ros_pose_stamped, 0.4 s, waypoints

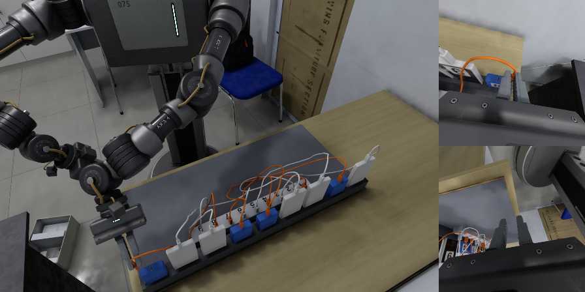R 452 -163 877, -21 54 -82, -93 -37 0, 20. L 749 -31 908, 71 29 -64, 37 -93 -1, 7. Base. Camera 975 181 1529, -68 0 -74, 6 100 -5
right_pose: {position: {x: 0.4518, y: -0.1634, z: 0.8773}, orientation: {x: -0.788, y: 0.536, z: 0.251, w: 0.169}}
right_gripper: {position: 0.0198}
left_pose: {position: {x: 0.7488, y: -0.0311, z: 0.9081}, orientation: {x: -0.890, y: -0.170, z: -0.416, w: 0.082}}
left_gripper: {position: 0.0068}
base: {forward: 0.0000, left: 0.0000, turn_left: 0.000}

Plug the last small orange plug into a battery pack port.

right_pose: {position: {x: 0.4517, y: -0.1626, z: 0.8774}, orientation: {x: -0.789, y: 0.536, z: 0.251, w: 0.168}}
left_pose: {position: {x: 0.7433, y: -0.0061, z: 0.8976}, orientation: {x: -0.889, y: -0.172, z: -0.417, w: 0.076}}
left_gripper: {position: 0.0000}
base: {forward: 0.0001, left: 0.0000, turn_left: -0.001}
